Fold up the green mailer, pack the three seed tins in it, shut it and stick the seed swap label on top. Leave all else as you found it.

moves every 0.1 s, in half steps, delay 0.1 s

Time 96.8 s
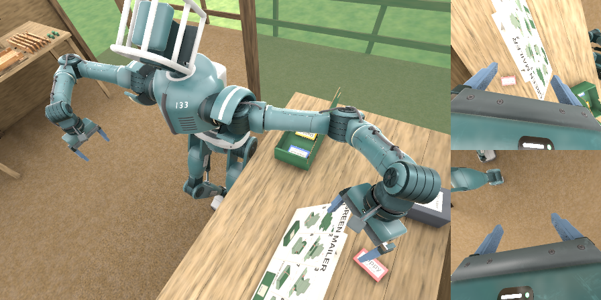C553 R340676392500600500445500416099e320625464 L551652290470595488466501594110e564638362

L595538497498490504500e502460525
L593544501498490504500e500474515
L587552505499492502500
L575564508499494502500
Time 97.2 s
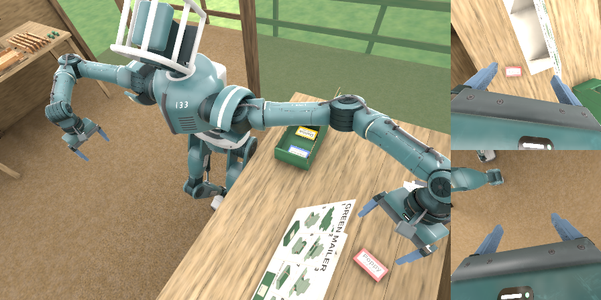C553 R340676392500600500445500416099e320624464 L571661290469594486459500591110e564630366

L556580516
L543592521
L535596524
L530584522
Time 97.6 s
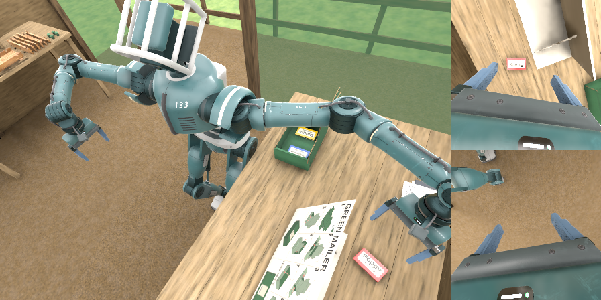C553 R340676392500600500445500416099e320625464 L583679294469594485458500591110e565634367

L517548512
hold
L500500500
hold
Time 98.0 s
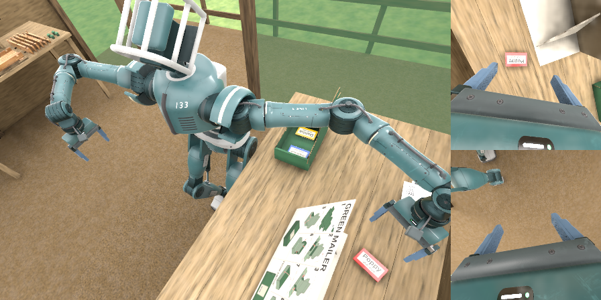C553 R340676392500600500445500416099e320625464 L586688296469594485458500591110e565637369

L499510497500498500500
L498538488500492500500
L500564480500484500500
L501576477500482500500
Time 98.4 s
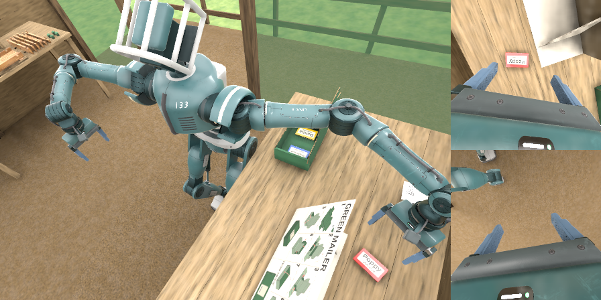C553 R340676392500600500445500416099e320625464 L586693294470594484454500589110e565638368

L501576477500482500500
L501574478500482500500
L500564480501484498500
L502536490
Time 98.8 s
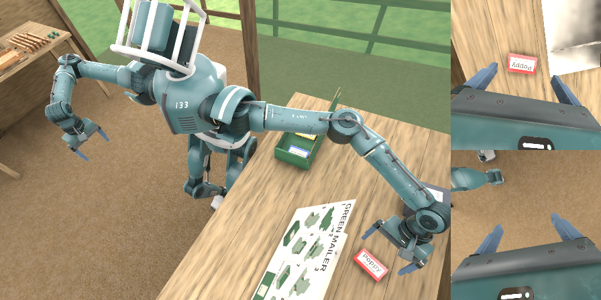C553 R340676392500600500445500416099e320625464 L586710289472594480442500582110e564642364

L502510496
hold
hold
L496532498
L491562496
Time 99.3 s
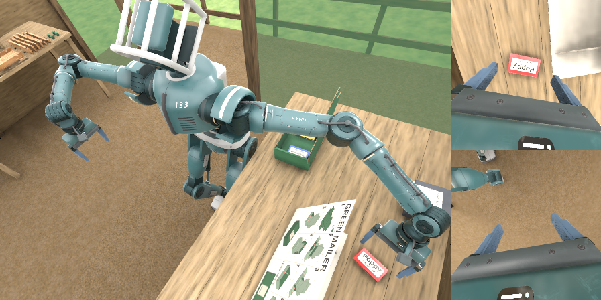C553 R340676392500600500445500416099e320625464 L586712288473594480440500580110e564643362

L491570492499498502500
L492566494
L492558494
L493546495
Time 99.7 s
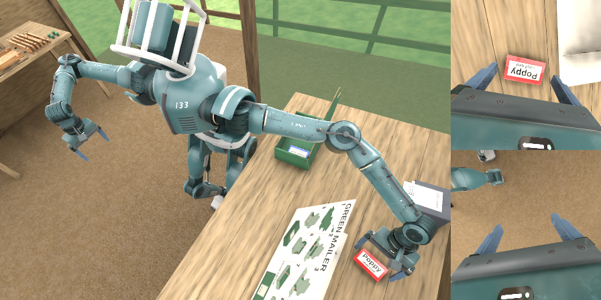C553 R340676392500600500445500416099e320625464 L585726287472594479440500580110e562648357

L497526497
hold
hold
L499500502500500500471
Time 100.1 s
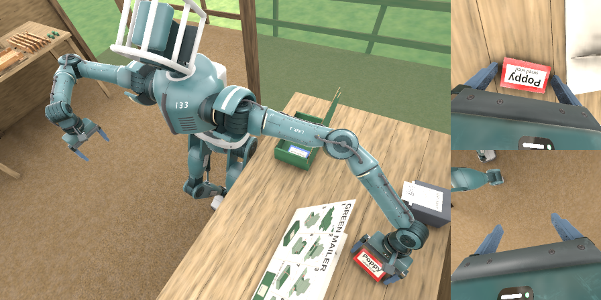C553 R340676392500600500445500416099e320625464 L584733286472594479439500580110e560650354

hold
hold
hold
hold
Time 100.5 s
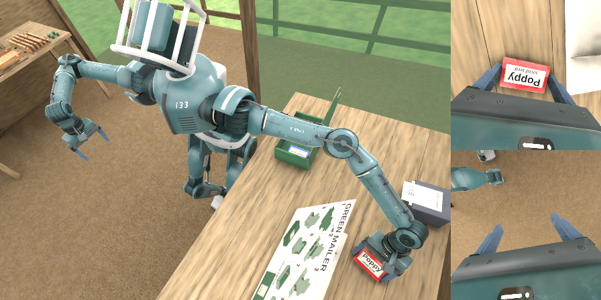C553 R340676392500600500445500416099e320625464 L584733286472594479439500580090e561650354

hold
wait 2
L503468503
L504432506
L503412508
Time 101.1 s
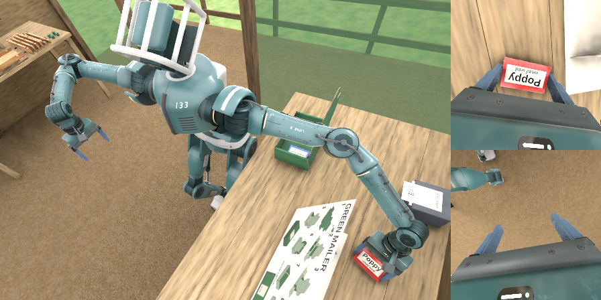C553 R340676392500600500445500416099e320625464 L584730286472594479439500580089e561649356

L501406507
L499400508500500500500
L494396508
L494392508
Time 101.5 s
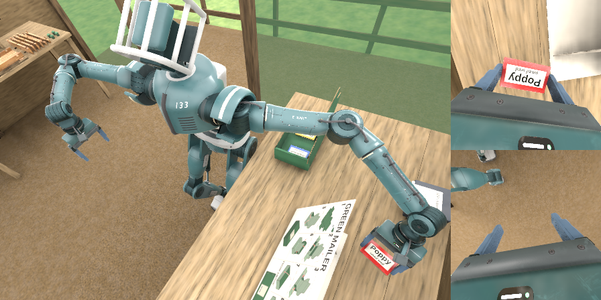C553 R340676392500600500445500416099e320624464 L584710288473594479439500580089e565642365

L492392508
L486394503500500500500
L478396495
L474398489
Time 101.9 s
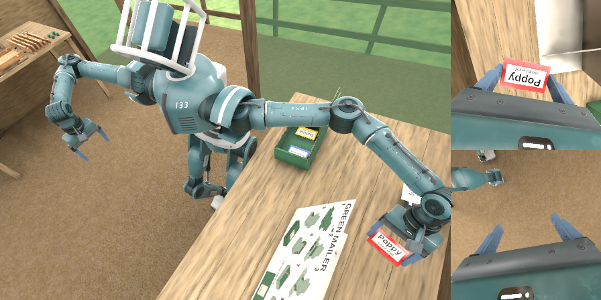C553 R340676392500600500445500416099e320624464 L583687290473594479439500580089e565636370

L471400487
L458406491502504501500
L444416493500506500500
L425432496500512500500
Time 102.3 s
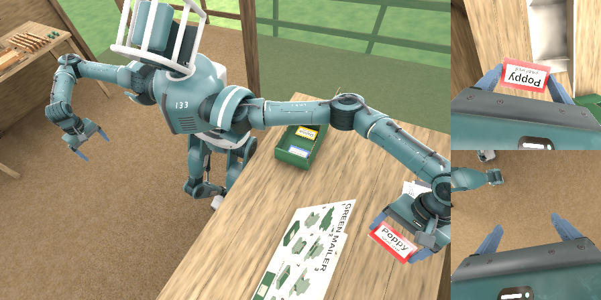C553 R340676392500600500445500416099e320624464 L576665288473594480440500580089e565631367

L411444499499516502500
L403452502501516503500
L404460506502518501500e495480496
L400478514500522500500e498480506
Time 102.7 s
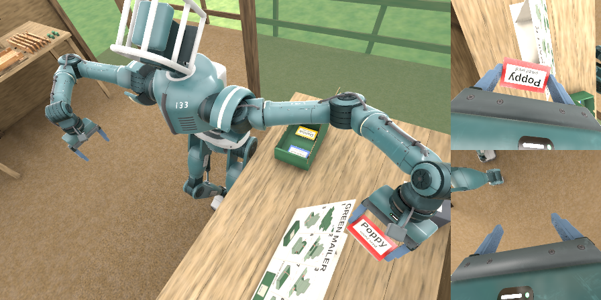C553 R340676392500600500445500416099e320624464 L558651288471594482449500586089e564629366

L396494523499524502500e500490509
L395502526499526502500
L395504526501526503500
L394504524501526503500
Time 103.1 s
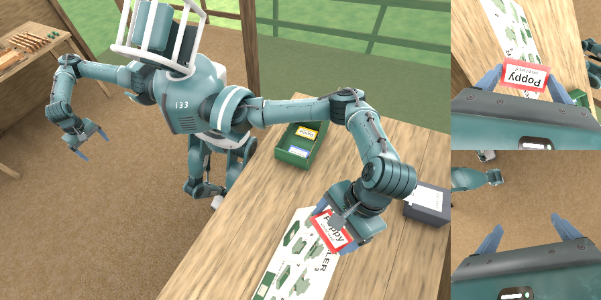C553 R340676392500600500445500416099e320624464 L535649292469594488465501594089e564626367

L393506526501526503500
L395508526499526502500
L395508526499528502500
L398516525499528502500
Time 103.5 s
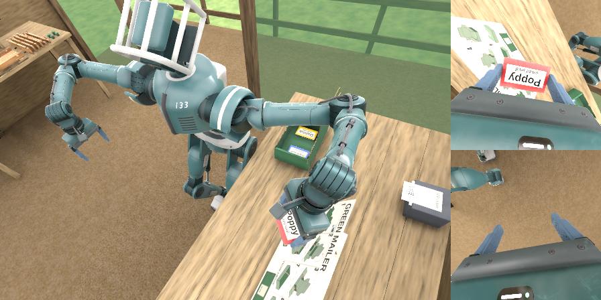C553 R340676392500600500445500416099e320624464 L512650298467594494483500599089e563628362

L398524524502528501500
L400528524502528501500
L398528524499528502500
L398528525499528502500
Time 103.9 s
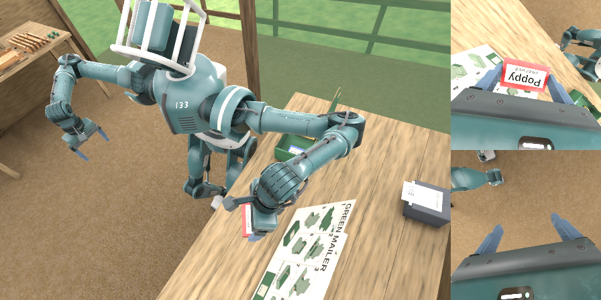C553 R340676392500600500445500416099e320624464 L490654304466594502504500600089e559632350

L400528524500528500500
L400528524500528500500
L400528524501528503500e427544421
L399526526501528503500e421540426
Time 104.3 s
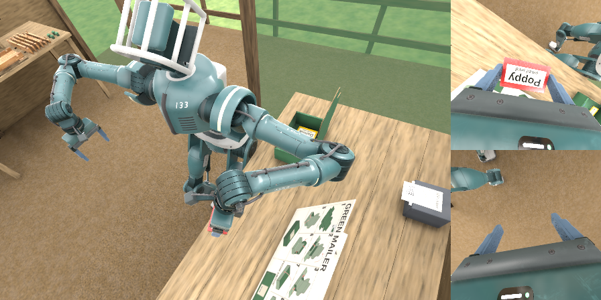C553 R340676392500600500445500416099e320624464 L468661309468594509526500597089e547642332

L399526526499528502500e414538432
L400528524500528500500e404536439
L407526523500526500500
L443516517499516502500
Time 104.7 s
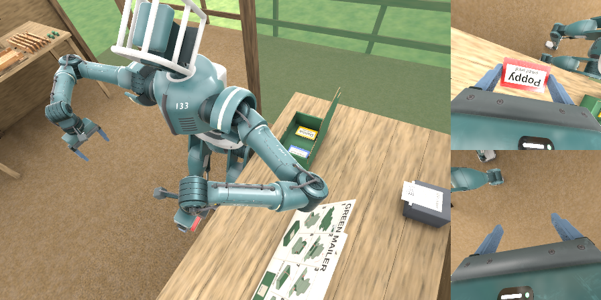C553 R340676392500600500445500416099e320625464 L446667315470594516546500589089e528650317

L480504507
hold
L503500499
hold
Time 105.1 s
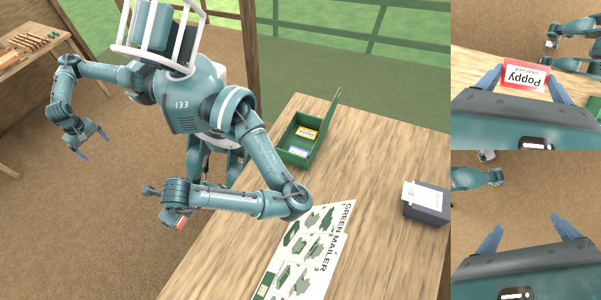C553 R340676392500600500445500416099e320624464 L438669317470594517552500586089e521652314

hold
B499499502
B498495509
B496488518
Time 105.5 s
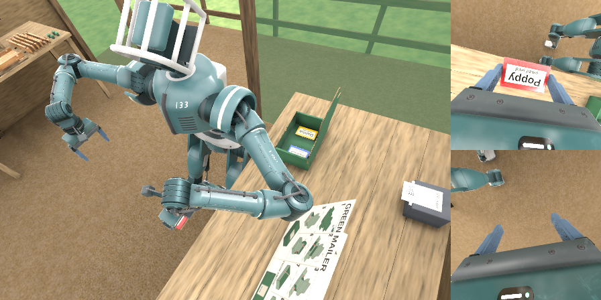C553 R340676392500600500445500416099e320624464 L438669317470594517552500586089e521653314

B495482527
B493477535
B492472542
B491469547
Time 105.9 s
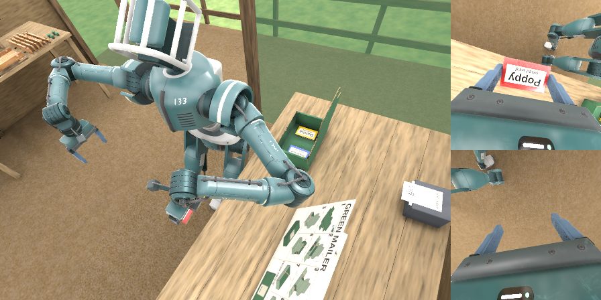C553 R338676389500600500452500412099e312624460 L442669322469594515545500589089e525653326

B491466552
B490465554
B490464554
B490465553
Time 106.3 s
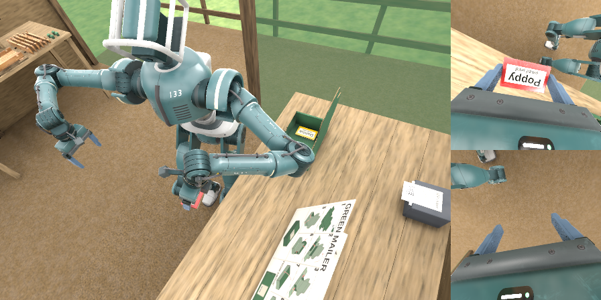C553 R335676384500600500466500406099e299624450 L448669334467594510531500595089e529653349

B491467551
B492470547
B493474541
B493478534
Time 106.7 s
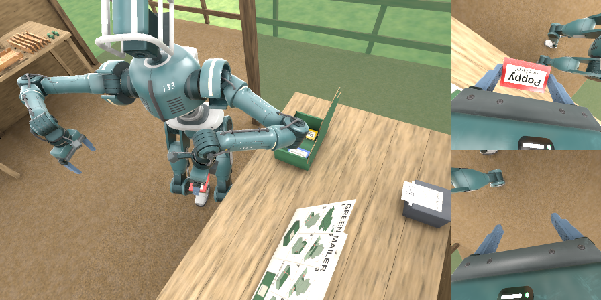C553 R332676378500600500481500402099e286624437 L451669346466594505516501599089e529653374

B495484525
B497490516
B499496507
B499500505
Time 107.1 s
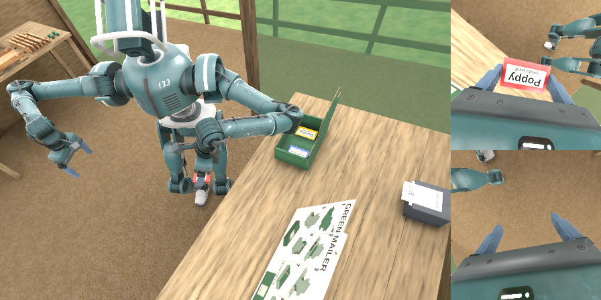C553 R331676375500600500489500401099e281624430 L453669352466594502508501600089e528653386

B499502511
B498503521
B497505531
B496506539
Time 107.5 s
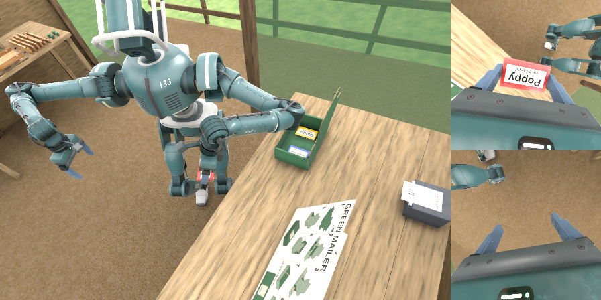C553 R335676372500600500492500400099e282624426 L457669354466594501504500600089e531653391

B496507547
B495508555
B494510562
B494511567
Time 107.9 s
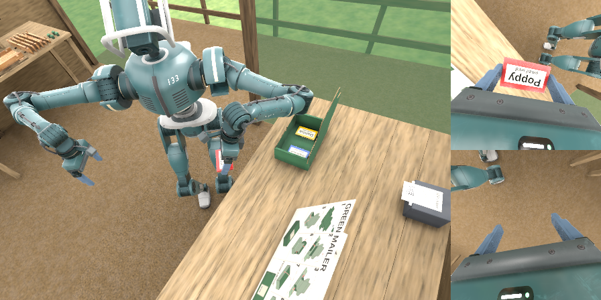C553 R350676364500600500506500400099e291624410 L474669362466594496490500600089e542653409

B494511571
B493512575
B492512579
B492513581
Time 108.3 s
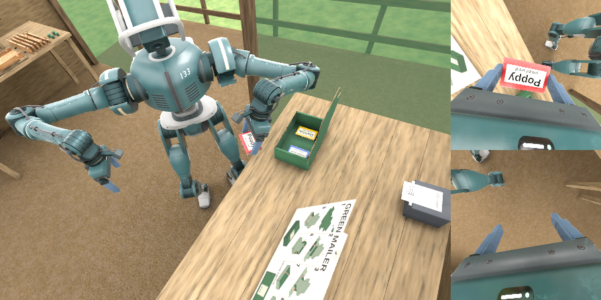C553 R376676355500600500527500404099e308624387 L497669380467594489469500595089e554653440

B492513581
B493513581
B493512579
B493512578
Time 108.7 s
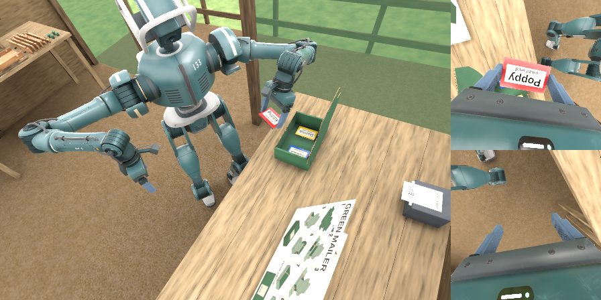C553 R407676352500600500550500413099e333624367 L518669406471594481447500585089e558653478

B493511574
B493511569
B494510563
B495509558
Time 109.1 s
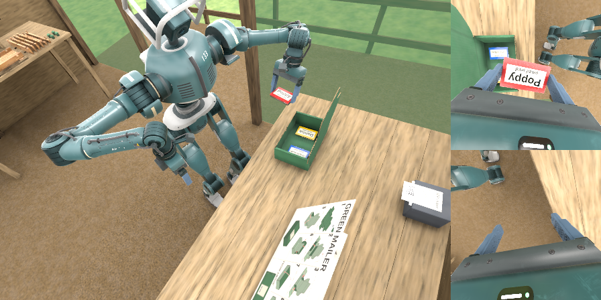C553 R435676356500600500568500427099e360624354 L531669433476594475429500571089e554653513

B496508551
B496507543
B497506535
B498504526
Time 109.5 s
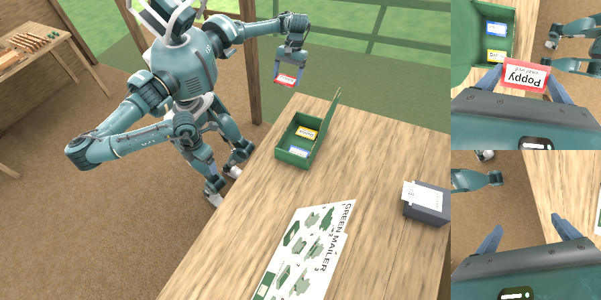C553 R454676362500600500579500439099e380624348 L537669454480594472419500559089e547653536

B498502516
B499501508
hold
hold
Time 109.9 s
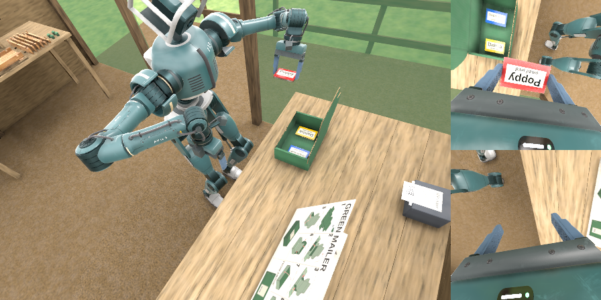C553 R460676365500600500582500443099e388624347 L538669462482594471416500554089e543653544

hold
R500506500e500506500 L500506500e500506500
R500520500e500520500 L500520500e500520500
R500538500e500536500 L500536500e499536502
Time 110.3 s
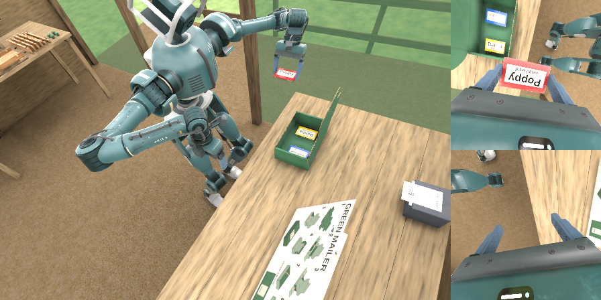C553 R460677365500600500582500443099e388625347 L538669461482594471416500554089e543653544

R500548500e500544500 L500548500e498544504
R500552500e500546500 L500552500e498546504
R500550500e500546500 L500550500e499546502
R500546500e500546500 L500546500e500546500
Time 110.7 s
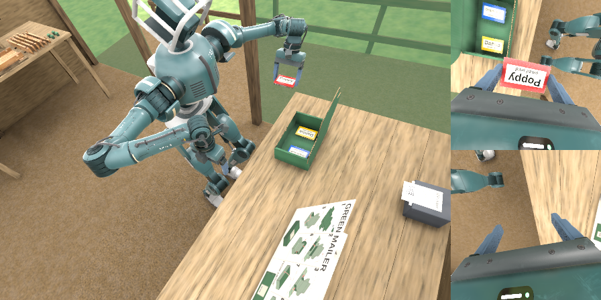C553 R460687365500600500582500443099e388634347 L538679461482594471416500554089e543662545

R500542500e500544500 L500544500e500546500
R500536500e500540500 L499536502e501542498
R500524500e500534500 L499524502e502532496
hold
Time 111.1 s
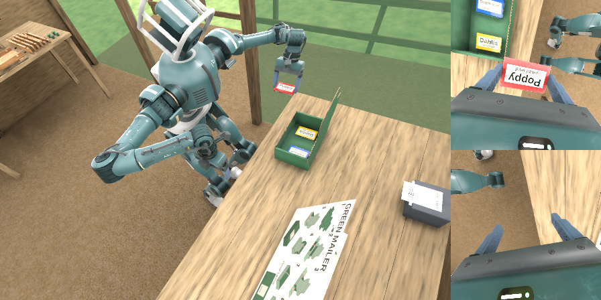C553 R460696365500600500582500443099e388643347 L538689462482594471416500554089e543672545

hold
hold
hold
hold
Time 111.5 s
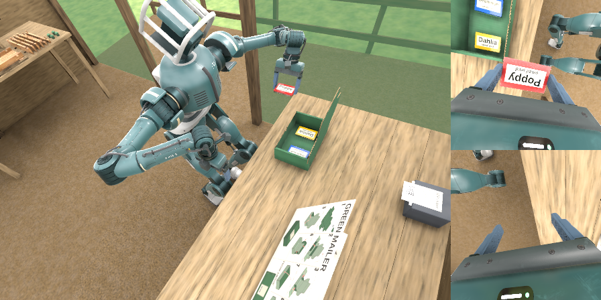C553 R460697365500600500582500443099e388645347 L538690462482594471416500554089e543673544

L513512460
L525524422
L528530405500498500500
L527530407
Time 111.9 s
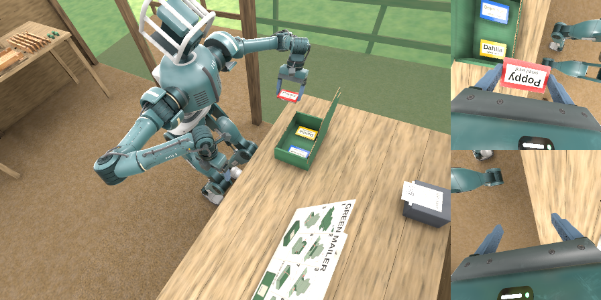C553 R460697365500600500582500443099e388645347 L541693451481594471416500554089e546675536

L529528408
L532530407
L530530406501498498500
L528530410
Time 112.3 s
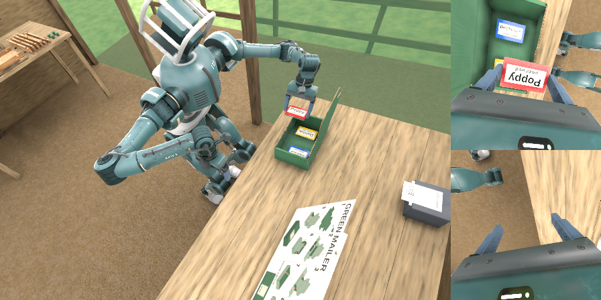C553 R460697365500600500582500443099e388645347 L548699431481594471415499553089e548678518

L524536425498498499500
L518546443498498499500
L509562469
L503574488
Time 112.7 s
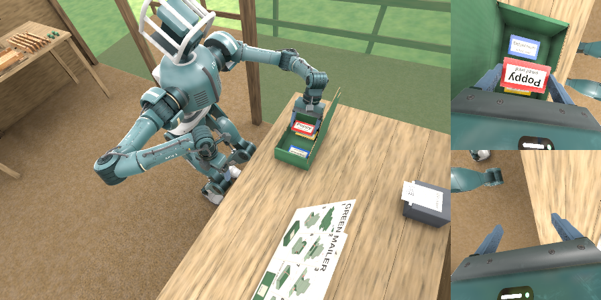C553 R460697365500600500582500443099e388645347 L552708416482594471415500552089e547680503

L500578500
L501572503e494526513
L499544502
L500514500
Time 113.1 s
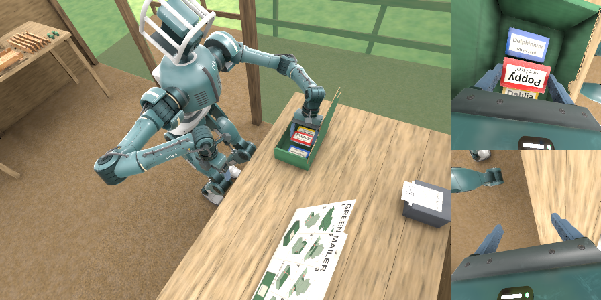C553 R460697365500600500582500443099e388645347 L552724416482594471415500552089e545687504

L500500500
hold
L500502500
L500514500
L499526502
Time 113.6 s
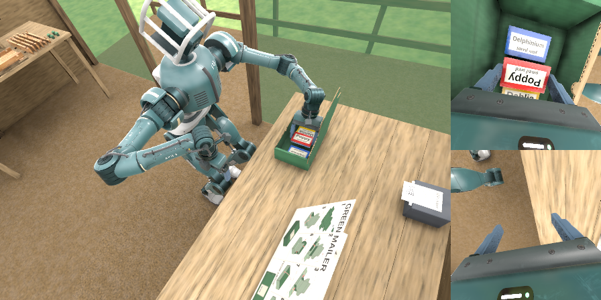C553 R460697365500600500582500443099e388646347 L552725416482594471414500552089e545687504

L499532502
L502530501500500500510
L500520500
L500506500
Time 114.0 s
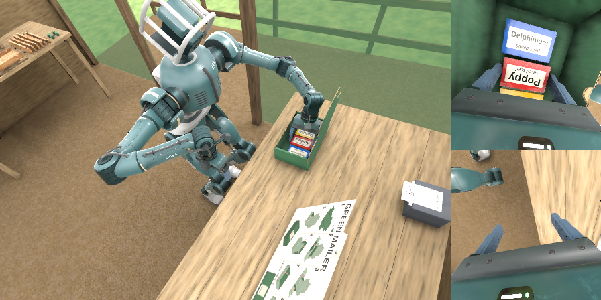C553 R460697365500600500582500443099e388646347 L552731416482594471415500552098e544690504

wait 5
L502502501
hold
hold
R548492501506506496460 L501466503
R596482504510512491460 L502430501
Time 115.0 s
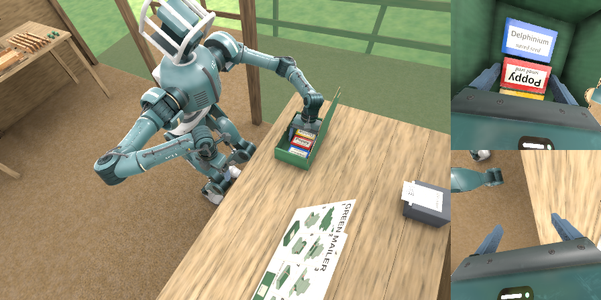C553 R461697365500600501582500443099e388646347 L552731416482594471415500552099e544690505

R615478506512514492460e591462496 L503414499
R613480505513514490463e588466503 L498416499
R613480505513514490500 L498416499
R616478504511514490500 L502422505499498502460
